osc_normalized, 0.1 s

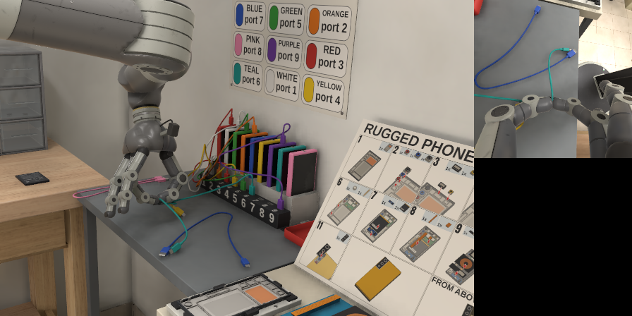R 525 -94 51, -25 -39 -88, -94 31 13, 0, tips 0 -12 158, 30 95 176, 0 8 160, -30 95 176. Base. Camera -263 -810 473, 80 53 -29, 56 -83 4

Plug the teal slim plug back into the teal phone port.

[0.005, 0.019, -0.040, 0.037, -0.010, -0.003, 1.00, 0.000, 0.000, 0.000, 0.000, 0.000, 0.000, 0.000, 0.000, 0.000, 0.000, 0.000, 0.000, 0.000, 0.000, 0.000]
